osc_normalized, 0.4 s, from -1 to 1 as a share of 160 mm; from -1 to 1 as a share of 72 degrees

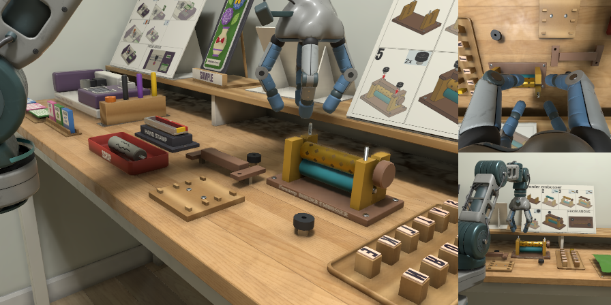R 622 -246 148, 0 0 -100, 75 66 0, 61, tips 0 -40 158, 40 0 157, 0 40 158, -40 0 158. Base. Camera 87 -639 280, 65 69 -32, 73 -69 1

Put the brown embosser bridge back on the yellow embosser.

[-0.100, 0.534, -0.077, 0.000, 0.000, 0.000, 0.24, 0.000, 0.000, 0.000, 0.000, 0.000, 0.000, 0.000, 0.000, 0.000, 0.000, 0.000, 0.000, 0.000, 0.000, 0.000]
